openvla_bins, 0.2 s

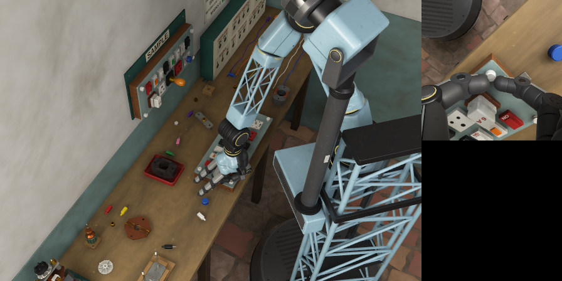R 74 147 1819, -1 64 77, -95 23 -20, 5, tips 0 -15 158, 30 125 157, 0 13 160, -30 122 159. Camera 2347, 1 -64 -77

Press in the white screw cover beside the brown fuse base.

129 129 129 128 128 128 0 128 130 128 128 128 128 128 125 128 128 128 128
